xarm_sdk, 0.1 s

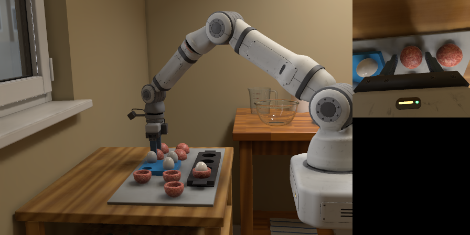R 626 -307 26, 1 0 -100, 2 -100 0, 68. Base. Camera 267 1190 440, 18 -97 -18, -98 -18 -4
arm.set_servo_cartesian([626.3, -307.0, 26.3, 179.9, -0.4, 0.9])
arm.set_gripper_position(523)
base.move(0.0, 0.0, 0.0)

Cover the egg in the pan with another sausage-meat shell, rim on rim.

arm.set_servo_cartesian([625.6, -307.5, 26.8, 179.9, -0.4, 0.9])
arm.set_gripper_position(399)
base.move(0.1, 0.0, 0.0)
